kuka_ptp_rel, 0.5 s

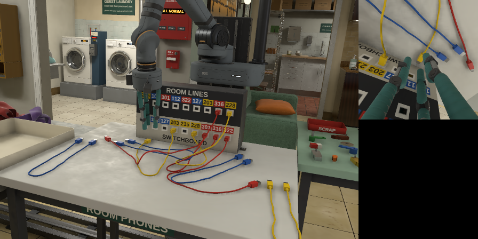R joints -3 35 40 125 -16 26 83, 437 -149 82, -14 1 -99, 92 -37 -13, 30. Torso joints 853. Base. Camera 1434 292 396, -92 -30 -26, -32 94 5

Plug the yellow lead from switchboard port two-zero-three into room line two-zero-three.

PTP_REL {A1 1.33, A2 1.21, A3 4.48, A4 -1.59, A5 -0.53, A6 -3.56, A7 0.55}
